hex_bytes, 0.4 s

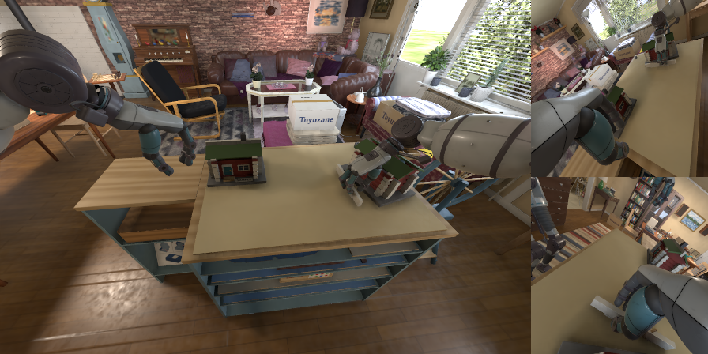R 348 506 495, 0 100 0, -100 0 -9, 22, tips 21 36 153, 30 79 155, 6 79 154. L -224 285 367, 0 100 0, -57 0 -82, 31, tips 21 -32 153, 30 -83 155, 6 -83 155. Base. Head -6 42. Camera 1417, 0 67 74, 100 0 0

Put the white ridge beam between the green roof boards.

800817802800800800EAE7FE84F8058007928008007B2809800800800800800800BDF800800800800800800800800800800800800800800
